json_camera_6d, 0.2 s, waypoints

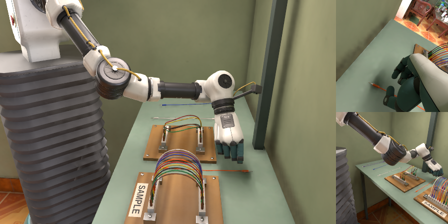R 204 136 809, 23 88 41, -7 43 -90, 8, tips 18 30 106, 18 63 108, 7 43 74, -10 40 66, -21 39 59. Base. Camera 513, -1 -90 -44
{"arm": {"position": [0.204, 0.136, 0.809], "rotation": [0.971, -0.176, -0.160, -0.069, 0.434, -0.898], "gripper": 0.008, "thumb": [0.018, 0.030, 0.106], "index": [0.018, 0.063, 0.108], "middle": [0.007, 0.043, 0.074], "ring": [-0.010, 0.040, 0.066], "little": [-0.021, 0.039, 0.059]}, "base": [0.000, 0.000, 0.000]}

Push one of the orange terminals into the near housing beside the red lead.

{"arm": {"position": [0.204, 0.144, 0.814], "rotation": [0.971, -0.172, -0.165, -0.075, 0.438, -0.896], "gripper": 0.008, "thumb": [0.018, 0.031, 0.107], "index": [0.018, 0.063, 0.107], "middle": [0.007, 0.044, 0.074], "ring": [-0.010, 0.041, 0.065], "little": [-0.022, 0.039, 0.059]}, "base": [0.000, 0.000, 0.000]}
